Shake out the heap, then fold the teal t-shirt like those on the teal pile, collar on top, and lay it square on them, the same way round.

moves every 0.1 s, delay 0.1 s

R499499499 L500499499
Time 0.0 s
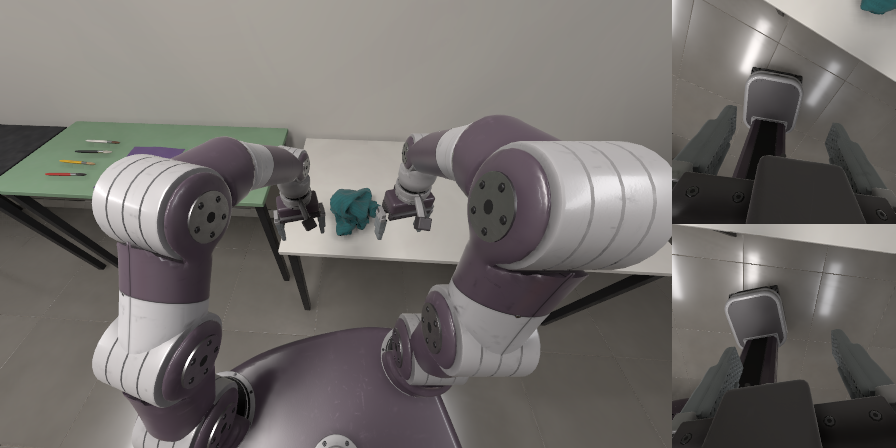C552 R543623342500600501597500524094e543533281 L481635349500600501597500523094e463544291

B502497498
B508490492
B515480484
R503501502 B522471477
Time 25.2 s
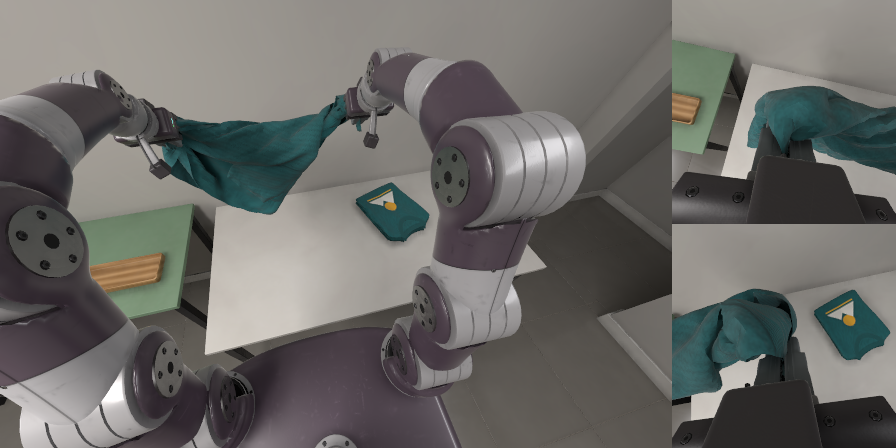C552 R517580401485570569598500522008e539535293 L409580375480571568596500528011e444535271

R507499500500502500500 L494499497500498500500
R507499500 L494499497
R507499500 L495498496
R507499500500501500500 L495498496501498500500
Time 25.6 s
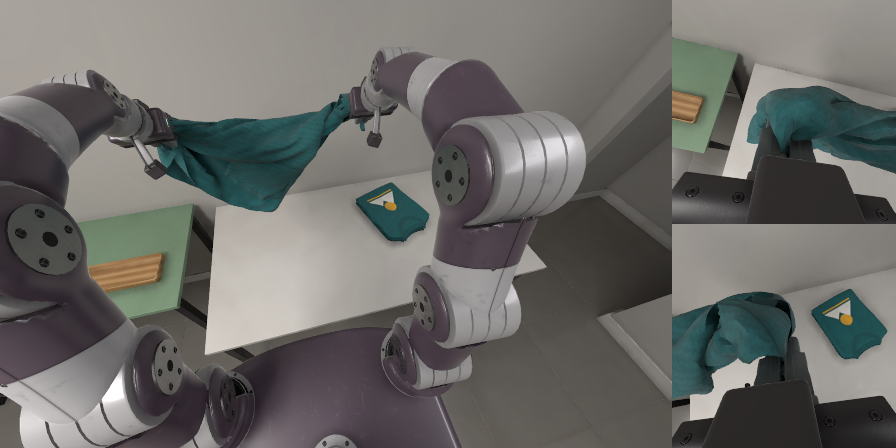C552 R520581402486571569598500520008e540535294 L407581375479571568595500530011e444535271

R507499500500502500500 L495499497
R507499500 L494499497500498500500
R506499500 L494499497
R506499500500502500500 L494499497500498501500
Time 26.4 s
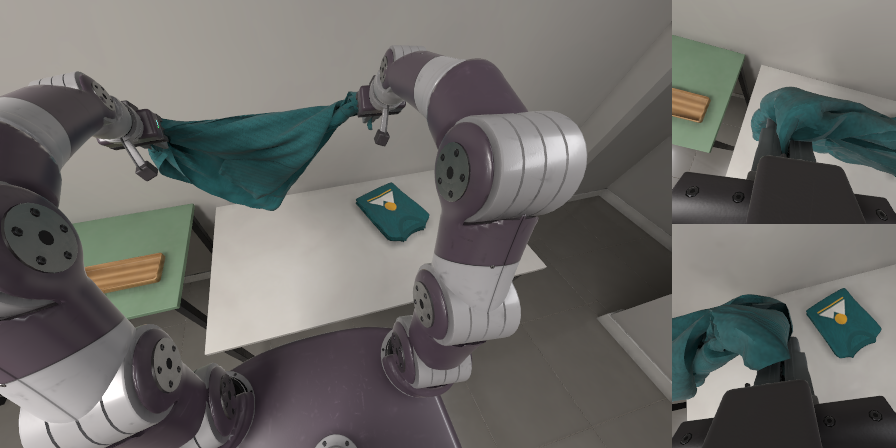C552 R525581403488571570598500517008e540535294 L402581373476570567594500533011e443535271

R507499500 L494498497
R507499500500501500500 L493499497500498500500
R507499500500502500500 L494499497
R507499500 L494499496501498500500
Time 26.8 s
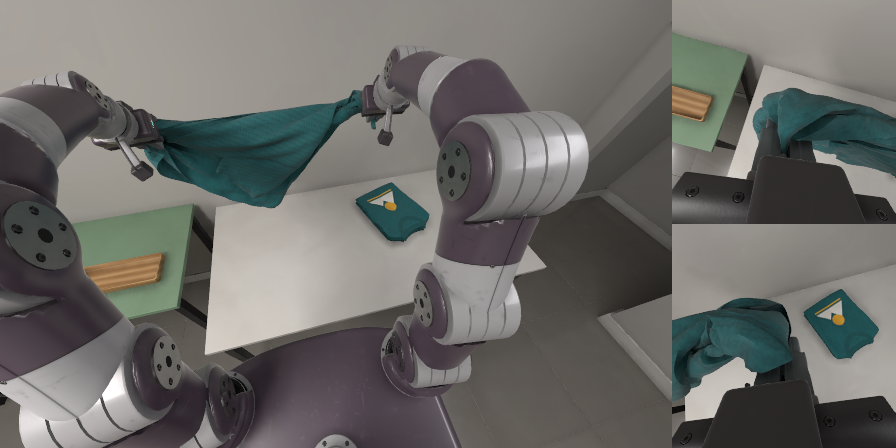C552 R527581404489570570599500516008e541535295 L399581373475571566594500535011e442535271

R507499500500502500500 L494499496
R507499499 L494498496500498500500
R499499498 L503498499500500500500
R496499498500500500500 L505499500
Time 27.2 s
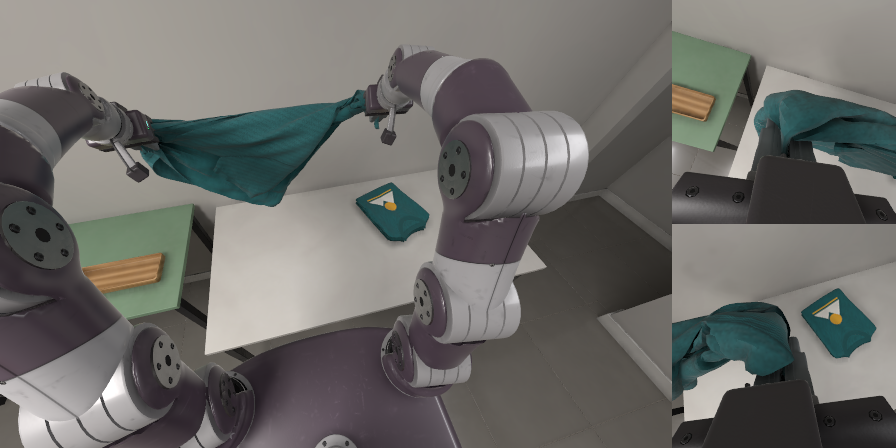C552 R529581404490571570599500514008e541535295 L397581372474571566593500536011e442535271

hold
R501498498
hold
hold
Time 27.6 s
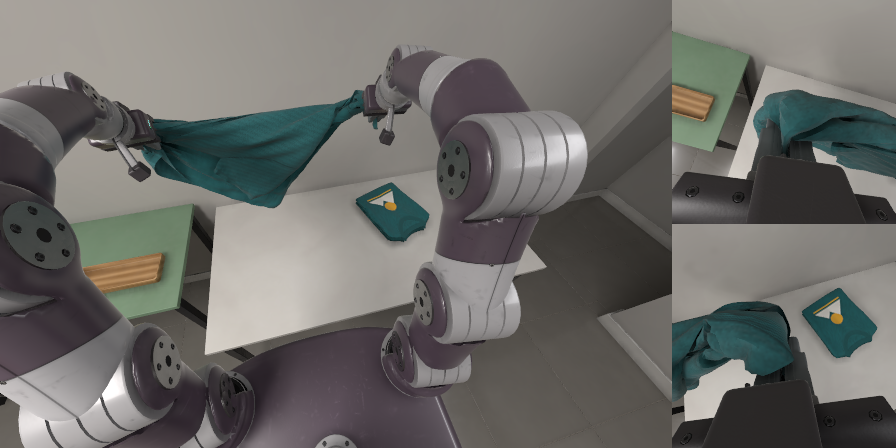C552 R528581404489571570599500515008e541535295 L398581372475570566594500535011e442535271

hold
R501499499
hold
hold
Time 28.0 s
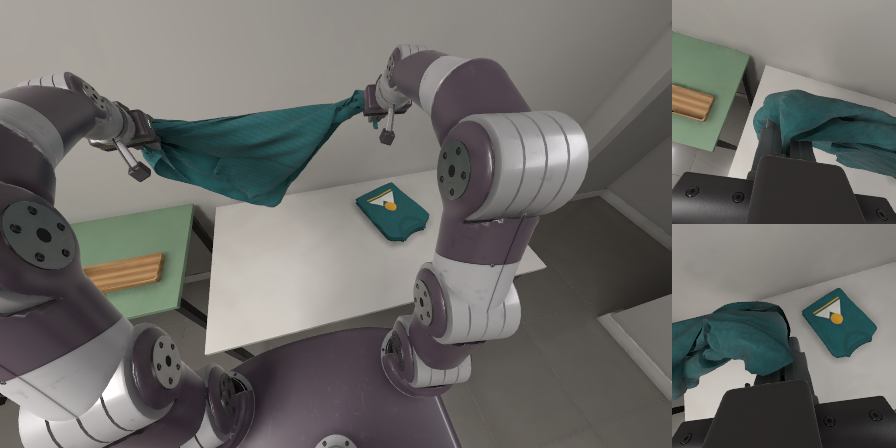C552 R528581404489571570599500515008e541535295 L398581372475570566594500535011e442535271

hold
hold
hold
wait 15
L500499498500499500500
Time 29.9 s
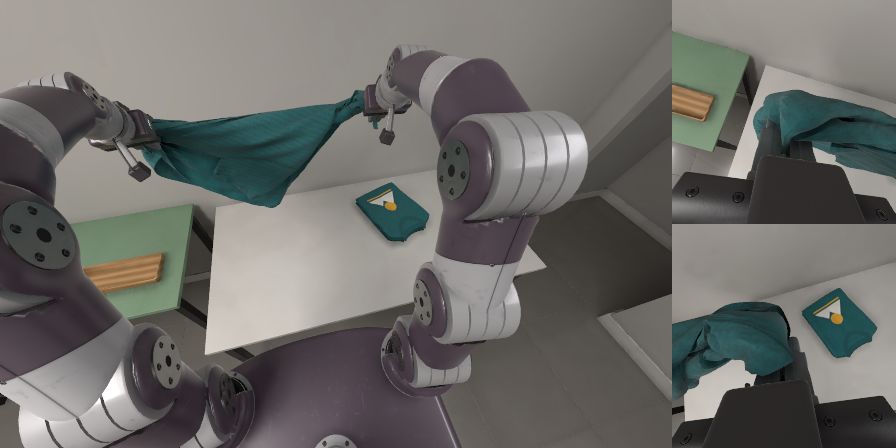C552 R528581404489571570599500515008e541535295 L398581372475570566594500535011e442535271

R501501498 L500501498
R501505498e500506500 L500505498e500507501
R501510499e500512500 L500510498e500513501
R501515499e500518501 L500514498e500517501
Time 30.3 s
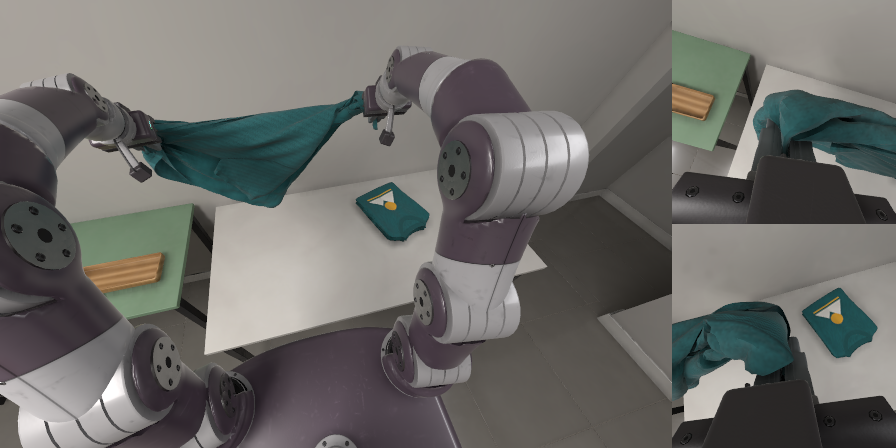C552 R528581404489571570599500515008e541534295 L398581372474571566593500536011e442535271

R501518499e500520500 L500518499e499519501
R501522499e500521500 L500522499e499521501
R501526499e500521501 L500525498e499522501
R501523498e500521500 L500523498e500521500
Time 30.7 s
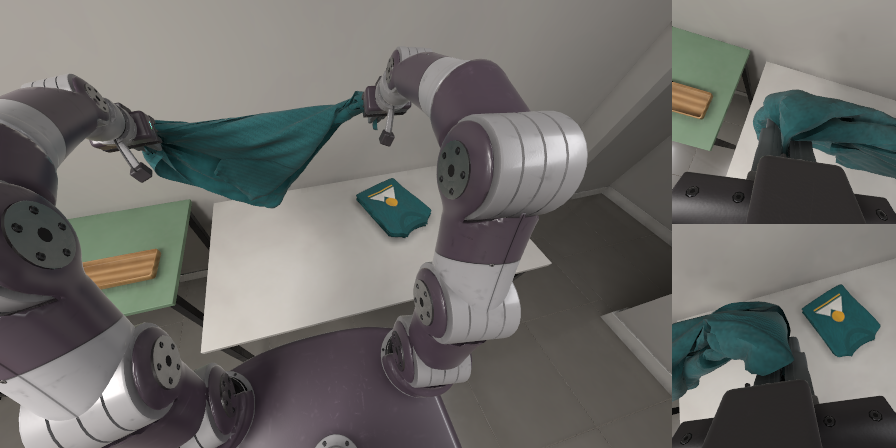C552 R528582404489571570599500515008e541534295 L398582372474571566593500536011e442534271

R502521498e500521500 L500521498e499521501
R502519498e500521500 L500520498e499521501
R501518499e500521501 L500518498e500521501
R501519499e500522501 L500519498e499521501
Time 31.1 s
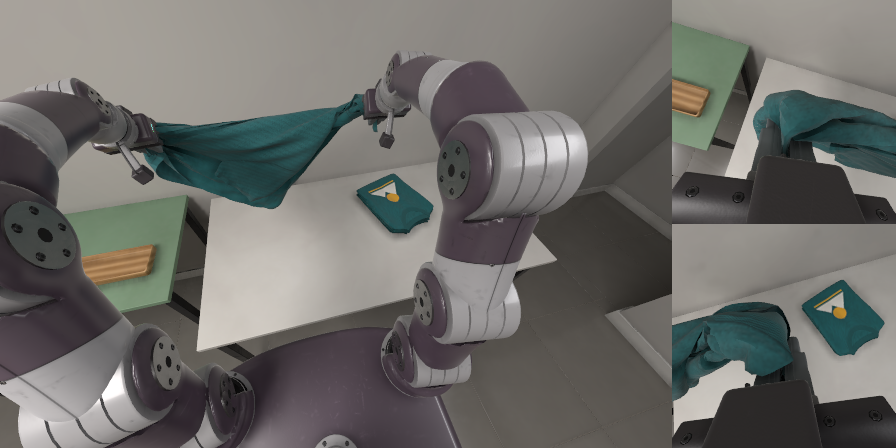C552 R528582404489571570599500515008e541534295 L398582372474571566593500536011e442534271

R501520499e500522500 L500520499e499521501
R501520498e500521500 L500520499e499522501
R501520498e500521500 L500520498e500522501
R501520499e500522501 L500520498e500522500
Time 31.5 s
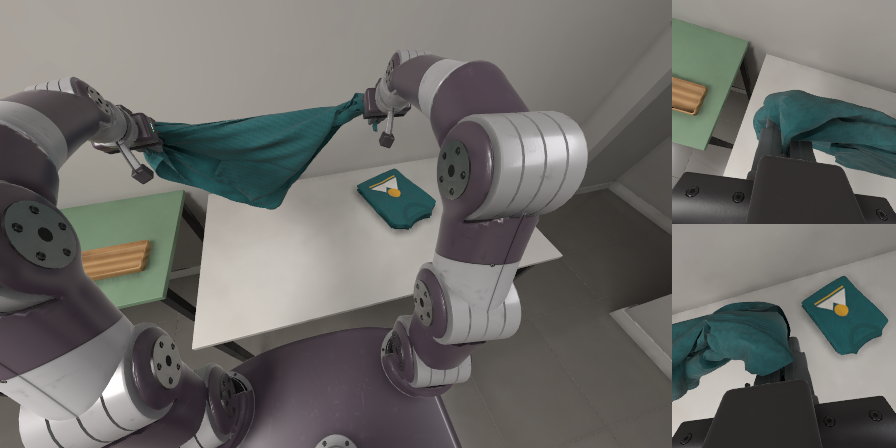C552 R528582404489571570599500515008e541534295 L398582372474571566593500536011e442534271

R501520499e500522501 L500521498e499522501
R501520499e500522500 L500520498e499522501
R501521499e500522500 L500520499e499522501
R501521499e500522500 L499521499e499522501
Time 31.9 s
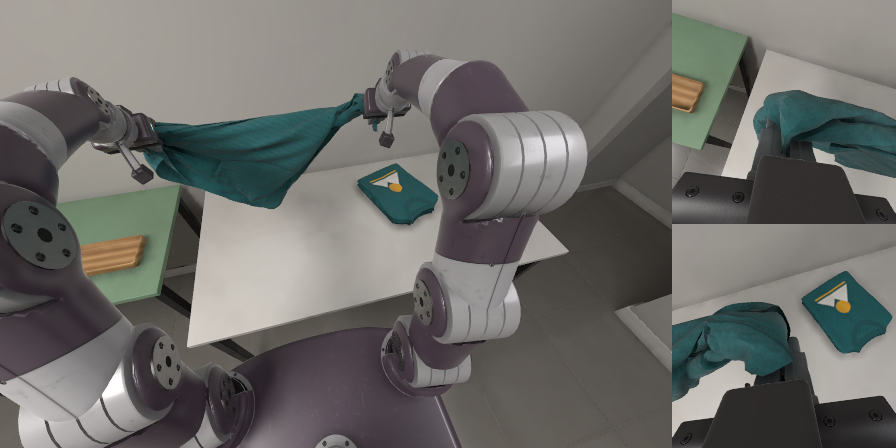C552 R528582404489571570599500515008e541534295 L398582372474571566593500536011e442534271

R501522498e500522500 L500521498e499522501
R501521498e500522500 L500521498e500522500
R501520499e500522500 L500520498e500522500
R501519499e500522501 L500520498e500522501
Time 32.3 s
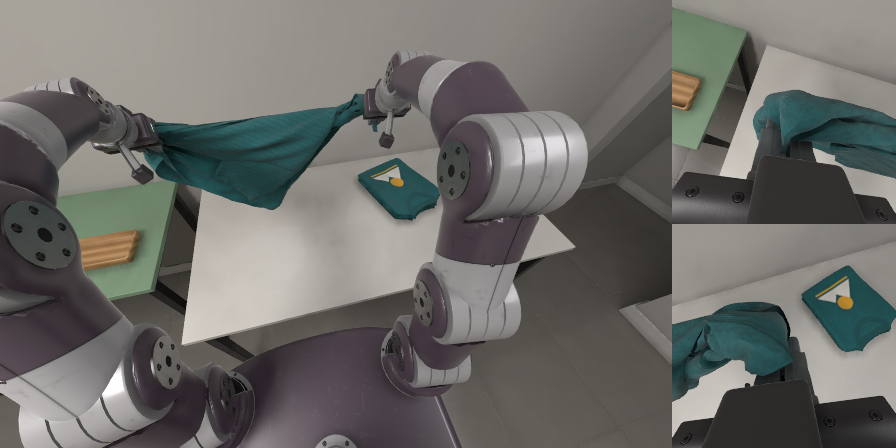C552 R528582404489571570599500515008e541534295 L398582372474571566593500536011e442534271

R501520499e500521500 L500519499e500521501
R501520499e500521500 L500520499e499521501
R501519499e500521500 L500519498e500521500
R501520498e500521500 L500520498e500522500
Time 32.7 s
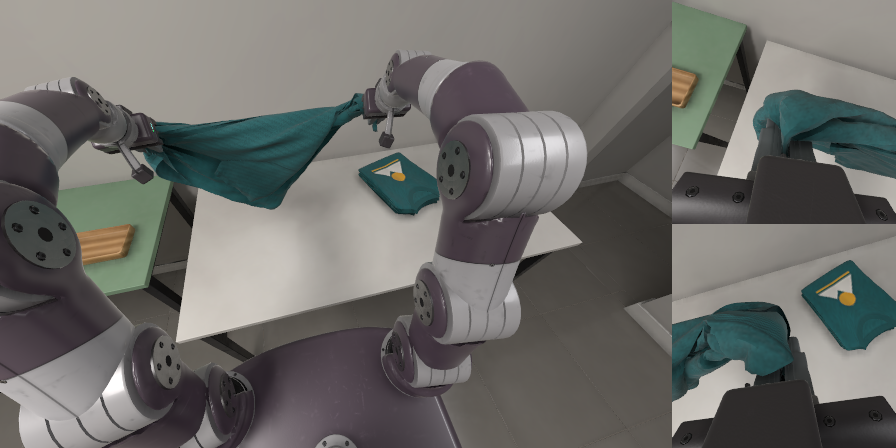C552 R528582404489571570599500515008e541534295 L398582372474571566593500536011e442534271

R501520498e500522500 L500520498e499522501
R501518499e500522500 L500518499e499522501
R501514499e500522500 L499514499e500522500
R501510499e500516500 L500509499e500515500
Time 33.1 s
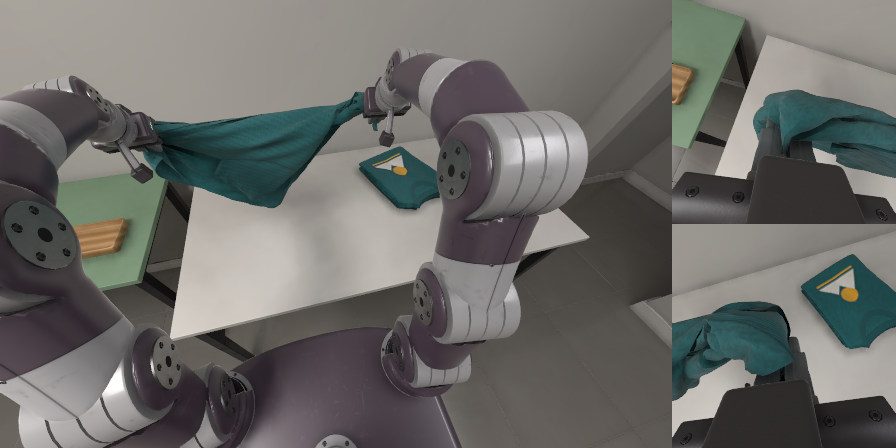C552 R528582404489571570599500515008e541534295 L398582372474571566593500536011e442534271

R501505499e500508500 L500505498e500508500
hold
hold
R501499499
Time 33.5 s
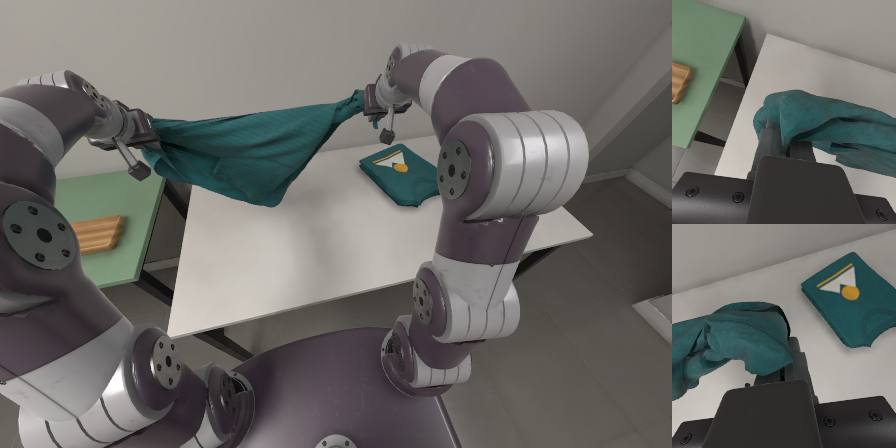C552 R528580404489571570599500515008e541535295 L398580372474571566593500536011e442536271

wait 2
R503505492500501500500 L504504495
R505511483499501500500 L508510490499500499500
R506518474497501500500 L514518483497500499500
R507524468496501499500 L517523478496500498500
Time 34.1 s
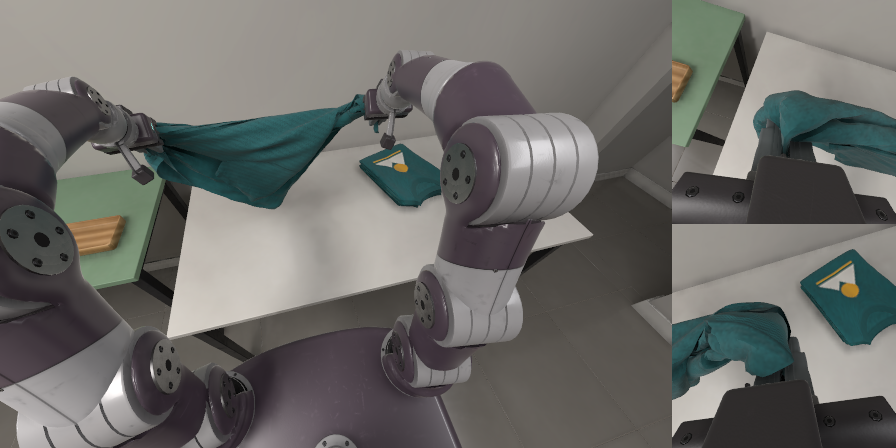C552 R529583401490571570599500515008e541535292 L400583371475571566593500536011e443535269

R507528466496500499500 L519527476495500498500
R506530466495500499500 L519530476494501498500
R505532468494500499500 L519532476494501498500
R503533471494500500500 L518533475494501497500
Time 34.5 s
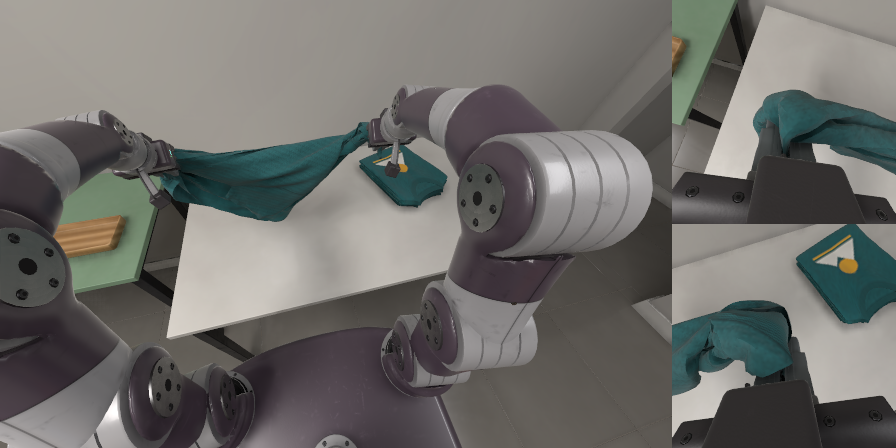C552 R531594388491575566599500515008e542533284 L407594362477576561594500535011e446534265

R502534474494501500500 L517533475494501497500
R500534476494501499500 L516534475493501497500
R498535480494500499500 L514536477493501498500
R496536485494499499500 L511538478493500498500
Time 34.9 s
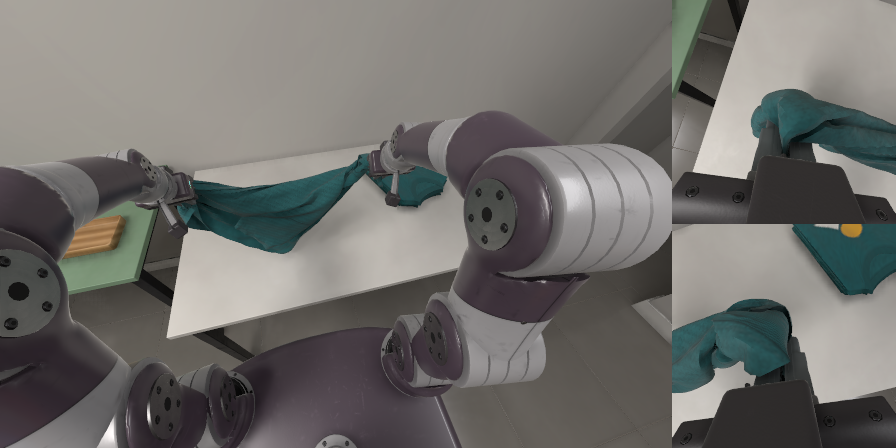C552 R532609378492580559599500514008e542534281 L414608352481581555594500533011e448534261

R493537492496499499500 L508538480493500497500
R488537499498498500500 L504538482493499497500
R482533509501496501500 L500536484494498497500
R478528517503495501500 L497533486495498498500
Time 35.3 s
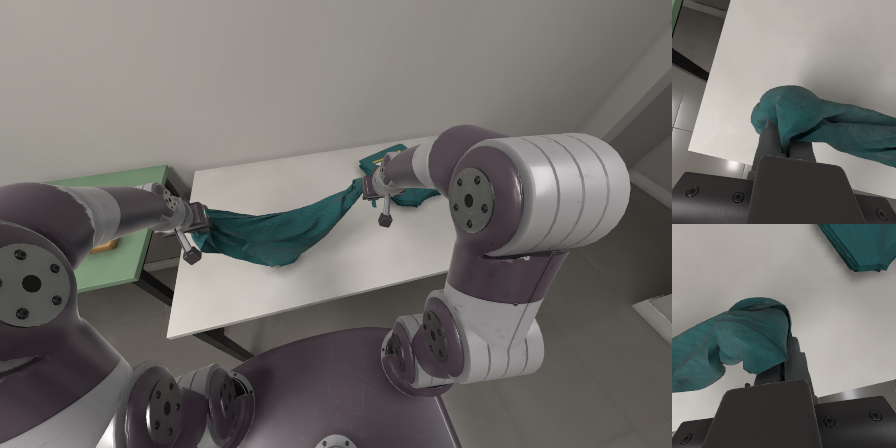C552 R529625374491584554599500516008e541535288 L418625344484587546594500533011e447535264

R475525522504496501500 L495529488496498499500
R473522525504496501500 L493526489497497499500
R472520526504496501500 L492524489497497499500
R471519526504496501500 L492523490496498499500
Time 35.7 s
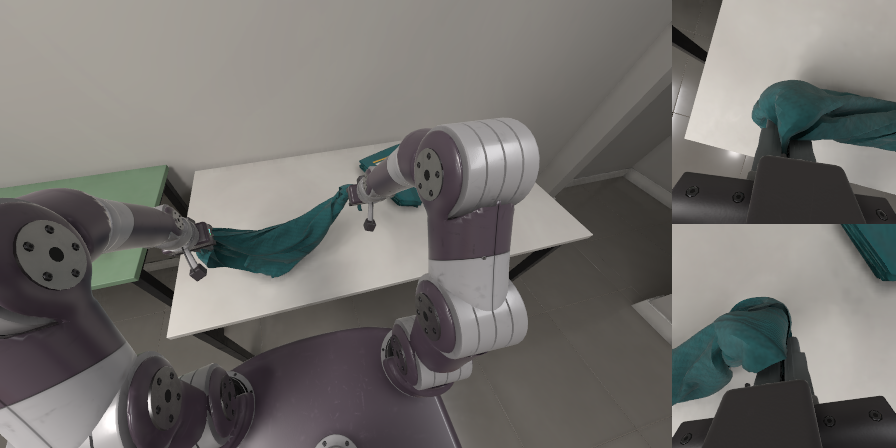C552 R519637383487582556597500522008e537541302 L416638339485590540593500536011e444538270

R470518526504496502500 L493522490496498498500
R470519526504496502500 L492522490497498498500
R470519524504496501500 L492523490497498499500
R471521522504496501500 L492525490496498499500
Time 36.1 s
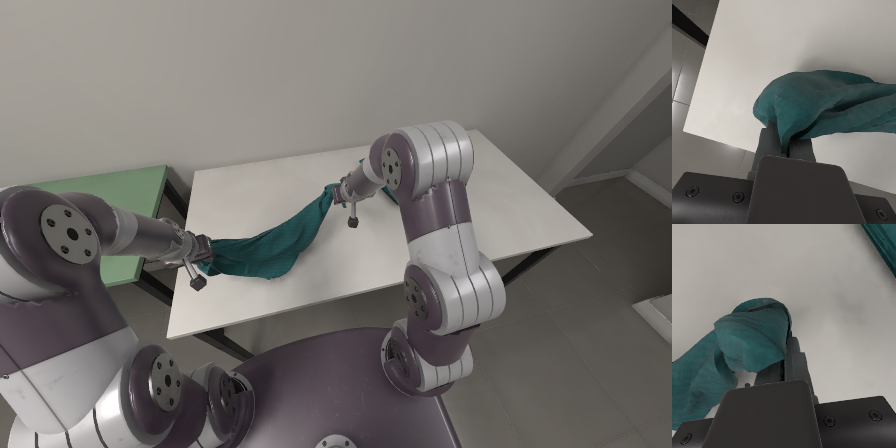C552 R508646394483579559596500528008e531549314 L413648335486593535592499539011e440541276

R471523521503496501500 L492526490496497499500
R471525519502496501500 L492526490497496499500
R471525518502496501500 L492527489497496498500
R470526517502496501500 L491527490497496498500
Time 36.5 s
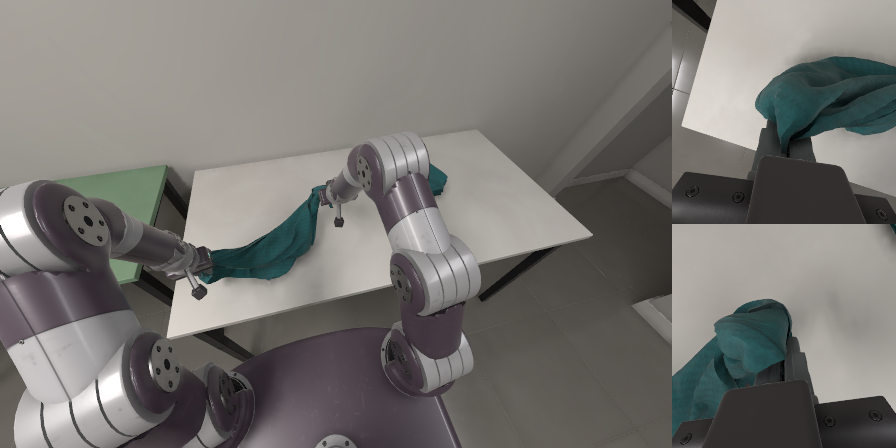C552 R497655402480577560595500532008e524560325 L410658332486595530591500542011e434546282

R471525517502496501500 L492527490497496499500
R471526517502496501500 L492526490497496499500
R471527516501496501500 L492526490497496498500
R470527515501496501500 L491526490497496498500
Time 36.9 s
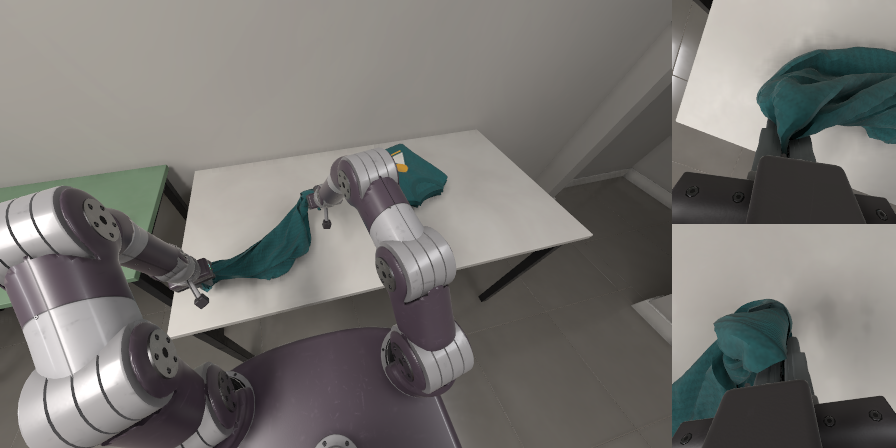C552 R484668410475576560592500538008e517573333 L406672328488596524588500547011e429554288

R470526515502496501500 L491526490497496499500
R470526514502496501500 L491526491498496499500
R470526514502496501500 L491526492498496499500
R471526512501497501500 L491524492497496499500
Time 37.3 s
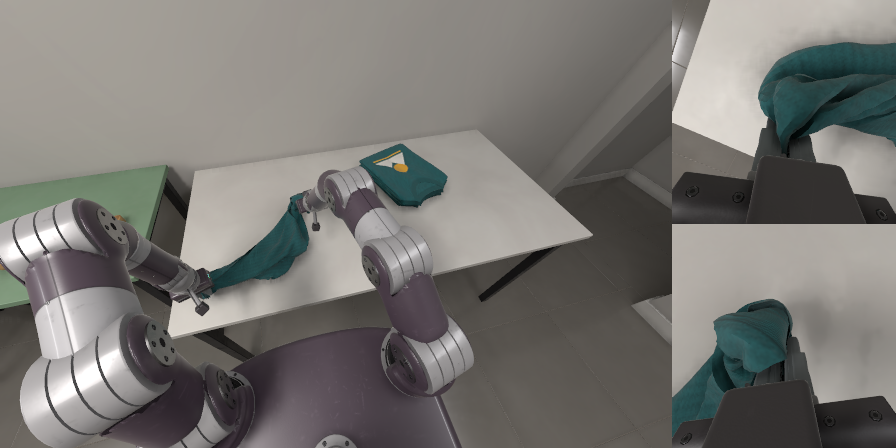C552 R472681416471575560590500543008e510588338 L402683325489598519585499552011e423563291

R475521509501497500500 L493519493497497499500
R481515507501498500500 L495514495498498499500
R490506504501499500500 L498507496
R496500501
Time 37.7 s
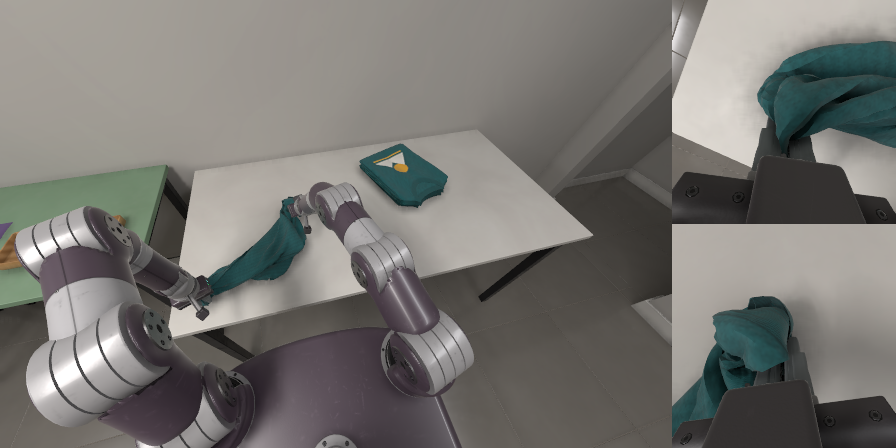C552 R462691420468575559588500547008e505601341 L399692322491598514583500555011e418570295

hold
hold
hold
R501502500500500500532 L500503499500500500530
